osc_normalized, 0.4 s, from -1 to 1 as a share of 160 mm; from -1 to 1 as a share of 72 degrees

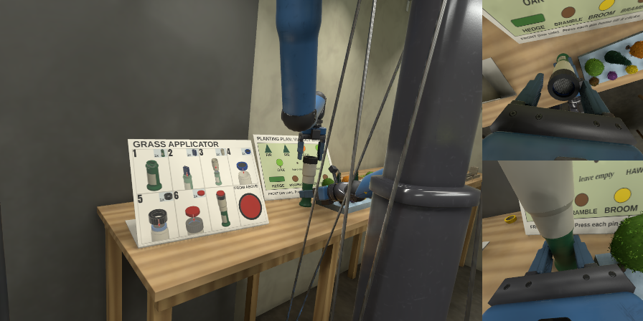R 488 -57 51, 85 43 -31, 45 -89 1, 41. L 490 -53 204, 0 -1 -100, -9 -100 1, 72. Base. Camera -559 440 372, 96 -19 -18, -18 -98 7

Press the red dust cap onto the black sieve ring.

[0.000, 0.000, 0.000, 0.000, 0.000, 0.000, 0.33, 0.228, 0.273, 0.186, -0.006, -0.006, 0.108, -0.59, 0.000, 0.000, 0.000]
